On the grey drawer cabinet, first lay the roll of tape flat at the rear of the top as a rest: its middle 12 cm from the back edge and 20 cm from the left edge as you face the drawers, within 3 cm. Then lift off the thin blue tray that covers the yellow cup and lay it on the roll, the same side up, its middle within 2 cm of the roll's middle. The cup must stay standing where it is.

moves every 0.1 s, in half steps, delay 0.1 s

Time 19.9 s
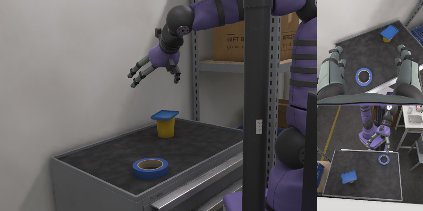C513 R498536502469566568591502540126t518426647i518574647m482574647r482426647e601488452

hold
R498498499
R496492494502496505500
R491484485504492511500
R484472476508486517500
R473466471512480523500
R465464474515478526500
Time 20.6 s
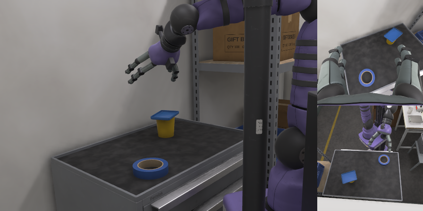C513 R496532499460561568588507546126t518426647i518574647m482574647r482426647e604488452

R457470479516478524500
R449480482517474522500
R446490479515470520500
R446498468514464517500
R445510450512458512500
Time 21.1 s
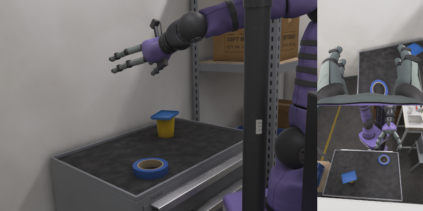C513 R483524493433540562572517567126t518426647i518574647m482574647r482426647e607489452

R452528436508452506500
R460560422503448497500
R467598416496450485500
R477610427488458477500e459496493
R490592452488468477500e464496489
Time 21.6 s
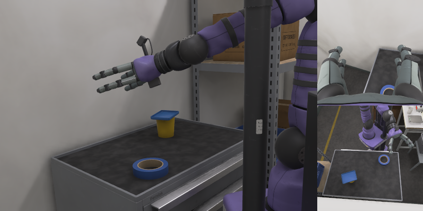C513 R469538473411537528535514593126t518426647i518574647m482574647r482426647e603488452

R503570477490478478500
R512562492491482475500
R522564501495486472500
R531568509496492468500e479500498
R539570517497496466500
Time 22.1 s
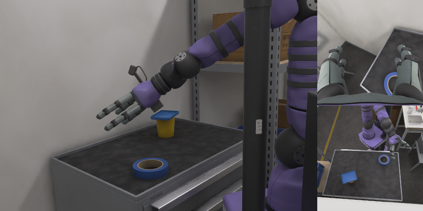C513 R471560466420559505518517597126t518426647i518574647m482574647r482426647e595488449

R544566523498498464500
R550560530501502463500
R552554536502506466500
R550546537503508468500
R546538535504508471500
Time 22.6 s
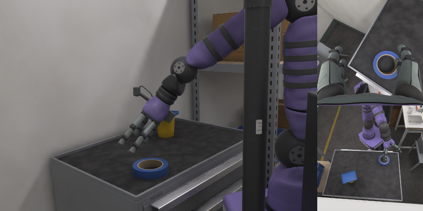C513 R484579473443582504523511597126t518426647i518574647m482574647r482426647e590488450

R540530533506508476500
R536522528506508481500
R527516523504506486500
R518510514502504490500
R510506507
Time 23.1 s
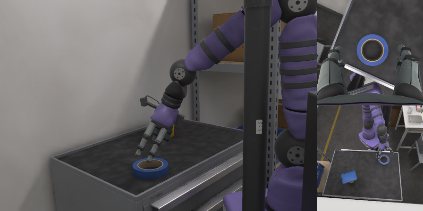C513 R496587481462592511531502595126t518426647i518574647m482574647r482426647e587488451

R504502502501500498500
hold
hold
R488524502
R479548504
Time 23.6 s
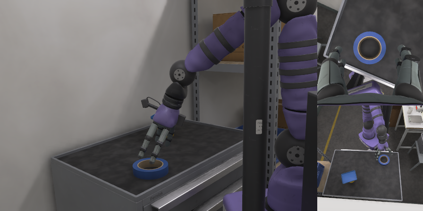C513 R497588482464593512532500595126t518426647i518574647m482574647r482426647e587488451

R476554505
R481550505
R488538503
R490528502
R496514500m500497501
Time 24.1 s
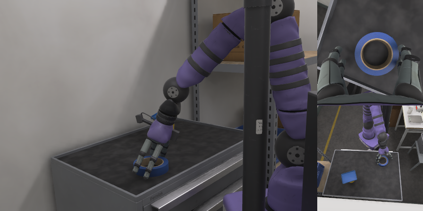C513 R492601484465593512532500595126t518426647i518574646m482576646r482426647e575490456

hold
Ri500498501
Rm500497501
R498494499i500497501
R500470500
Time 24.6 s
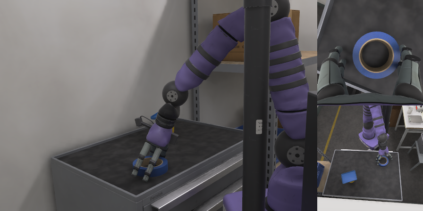C513 R491603484465593512532500595126t518426647i518575646m482574646r482426647e573490457

R506444502m500498501
R520440509
R528454516i500501500
R521476511i500501500m500500501
R507492503m500501500
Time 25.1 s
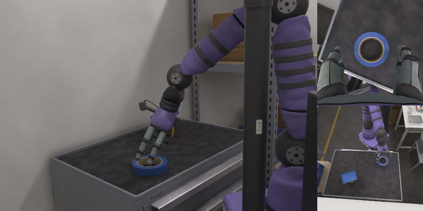C513 R495590486464593512532500595126t518426647i518574647m482573647r482426647e583488453

hold
hold
R490522502
R479542504
R479548504
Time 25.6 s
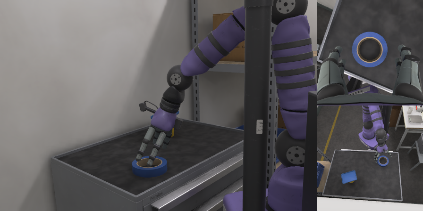C513 R494593487464593512532500595126t518426647i518574647m482574647r482426647e582488454

R483542504
R488532503
R490524502
hold
R500502500
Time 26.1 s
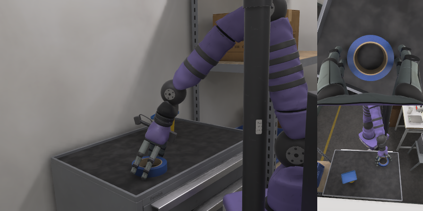C513 R490603487465593512532500595126t518426647i518574647m482574647r482426647e572490458

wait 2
Rt500506500i500494500m500495500r500505500
Rt500511500i500489500m500489500r500511500
Rt500512500i500489500r500511500
R500500500t500509500i500490500m500489500r500511500
Rt500506500i500489500m500489500r500511500
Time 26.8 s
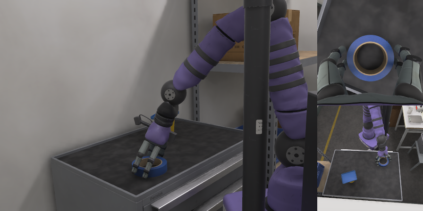C513 R490603488464593512532500595112t518436647i518564647m482566647r482436647e572490458

Rt500505500i500496500m500489500r500504500
Rt500505500i500496500m500501500r500499500
Rt500498500m500497501r500504501
Rt500501501i500488501m500487502r500515502
Rt500508501i500478500m500476501r500525501
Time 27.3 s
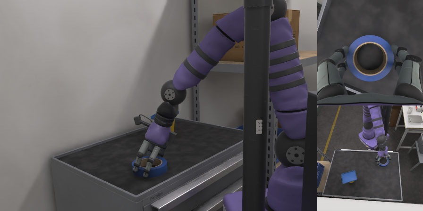C513 R490603488464593512532500595097t518443647i518556647m482561646r482439646e572490458

Rt500513501i500474499m500471500r500530500
Rt500512501m500472501r500530500
R500500500m500473501
R500496500
R497484501m500474501
R495464507
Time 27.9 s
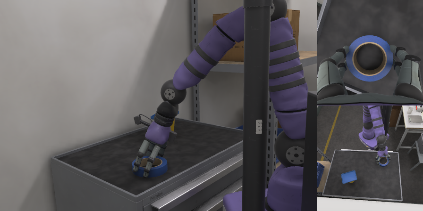C513 R490602488465593512532500595092t519444648i518552647m482558647r482440647e572490458

R483454523500502500500
R466454549500506500500
R454466565500510500500
R449480572500510500500
R448490576500510500500e444520528
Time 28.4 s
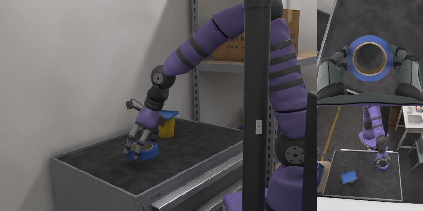C513 R482592499465593514537500593092t519444648i518552647m482558647r482440647e571491460

R448496576500512500500
R447498573502512501500
R448502576502512501500
R450506576500512500500
R448508576502512501500
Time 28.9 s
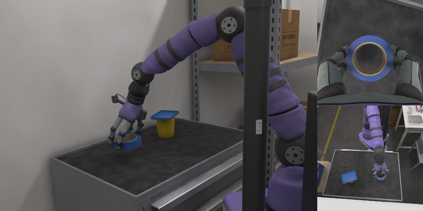C513 R467591521468593517547500588092t519444648i518552647m482558647r482440647e554498470

R454514565501510503500
R467524547499506502500
R481522529502504501500
R492510509502502501500
hold
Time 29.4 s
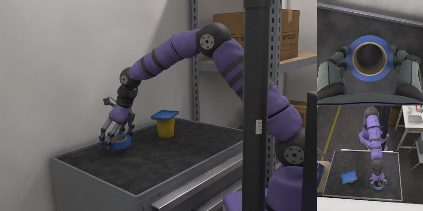C513 R458596535469593520553500585092t519444648i518552647m482558647r482440647e542508479

R502498501
hold
R500508500
R500524500
R502530501
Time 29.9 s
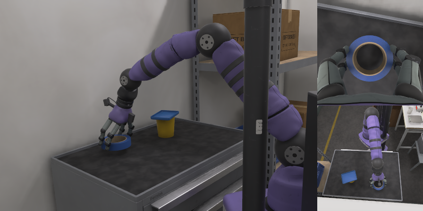C513 R458598535468593520553500585092t519444648i518552647m482558647r482440647e542508479

R502524501
R500512500t500506501i500488501m500487502r500515502
R500506500t501500500i500500501m500500501r500500501
Rt500499500i500501500m500501500r500499500
Rt500498500i500501500m500501500r500499500
Rt499498500i500501500m500502500r500499500
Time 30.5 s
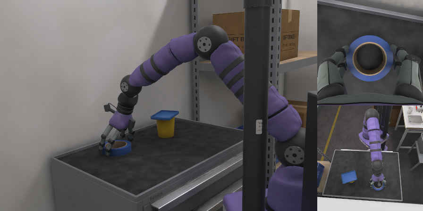C513 R458603535468593520553500585096t519442648i518555647m482560647r482437647e540510480

Rt500497500i500502500m500502500r500498500
Rt500492500i500513500m500509500r500492500
Rt500491499i500512499m500511499r500493500
Rm500510499r500497500
Rm500502500r500501500
Rm500498500r500502500
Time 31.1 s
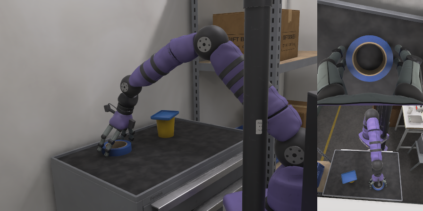C513 R458603535468593520553500585118t519433647i518567647m482572646r482430647e540510480

Ri500501500m500496501
hold
Rm500499500
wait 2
R500470500
R504438502t500499500i500501500m500501500r500499500
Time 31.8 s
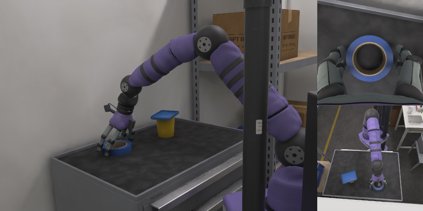C513 R458602535468593520553500585120t519432647i518568647m482568647r482432647e540510480

R513418506
R523412517501498503500t500498500i500502500m500502500r500498500
R539416530501494503500
R555430539501494503500t500498500i500502500m500502500r500498500
R566448548502494505500
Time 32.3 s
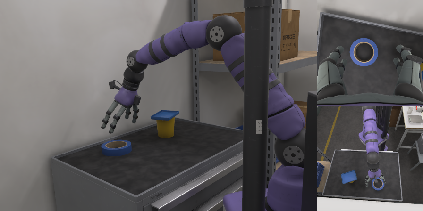C513 R465580540466592520551500586124t519430647i518570646m482570647r482430646e549504478

R575464554504494506500t500498500i500502500m500502500r500498500
R579476558502494505500
R579486558502492505500t500498500i500502500m500502500r500498500
R581490559502492505500
R583490560502494505500
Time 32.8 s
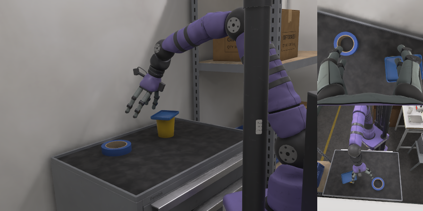C513 R486572555460589520545500589126t519427647i518573646m482573646r482427646e563498481

R579490558503494503500
R578492556503494503500
R570494550503494503500
R557494540501496503500
R530496522
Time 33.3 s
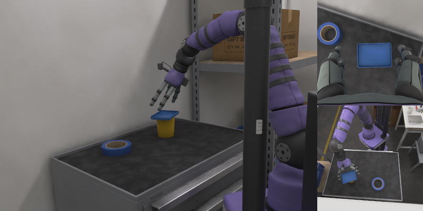C513 R507570570455587520540500592126t519426647i518574646m482574646r482426646e573497486

hold
hold
hold
hold
hold
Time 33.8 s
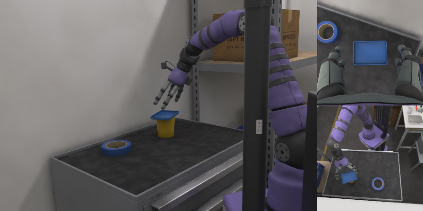C513 R509569572455587519540500592126t519426647i518574646m482574646r482426646e574498487

hold
R503500503
hold
hold
R499498497
hold
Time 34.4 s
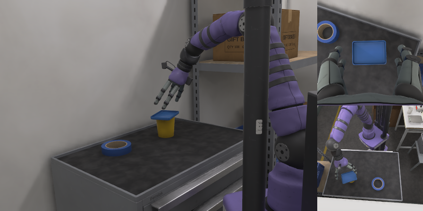C513 R510569573455587519540500592126t519426647i518574646m482574646r482426646e575498488

R493510501
R483530504
R478542506
R477540508
R482534507
